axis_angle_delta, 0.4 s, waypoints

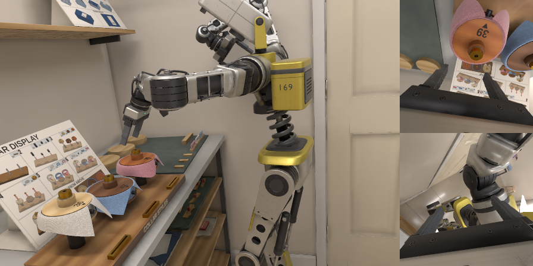R 175 -161 393, -72 -24 -64, -69 19 70, 110. L 416 345 197, 44 12 -89, -24 97 0, 82. Base. Camera -328 1139 467, 49 -84 -26, -87 -47 -11

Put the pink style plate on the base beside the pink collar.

right position: 0.0 0.0 0.0; rotation: 0.55 0.47 -0.70 0.1
left position: 0.8 -14.5 -2.4; rotation: -0.30 0.95 0.10 6.5
base: 0.0 0.0 0.0
